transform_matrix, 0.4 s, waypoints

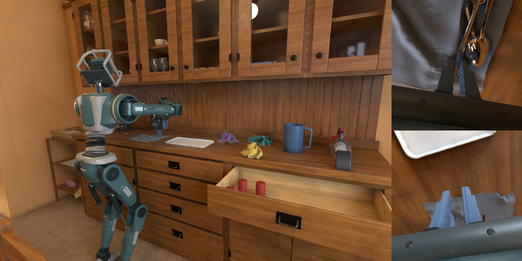R 486 -117 290, 0 0 -100, -100 -4 0, 18. L 535 4 199, 0 0 -100, 100 2 0, 10. Base. Camera -770 -1289 599, 80 56 -20, 57 -82 -3
right matrix: 0.043 -0.999 0.001 0.486 -0.999 -0.043 0.003 -0.117 -0.003 -0.001 -1.000 0.290; gripper: 0.018
left matrix: -0.020 1.000 0.004 0.535 1.000 0.020 -0.001 0.004 -0.002 0.004 -1.000 0.199; gripper: 0.010
base: 0.000 0.000 0.000

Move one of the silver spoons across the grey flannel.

left matrix: -0.020 1.000 0.006 0.535 1.000 0.020 -0.003 0.003 -0.003 0.006 -1.000 0.198; gripper: 0.003
